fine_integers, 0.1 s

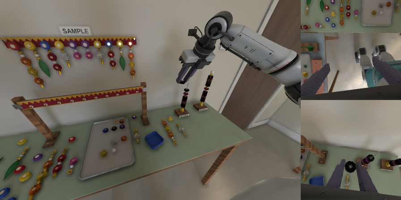R 531 -406 308, 49 -7 -87, -15 -99 -1, 34. L 260 267 378, 0 0 -100, 0 -100 0, 128. Head -26 33. Camera 150 -38 511, 75 -36 -55, -43 -90 0
53104,-40639,30760,29969,-2331,7983,3409,26027,26717,37813,-31416,5,-5,12800,-4457,5828

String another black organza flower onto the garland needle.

54811,-45142,32962,29423,-4075,7795,3199,26020,26707,37782,-31417,-33,1,12800,-4434,5827
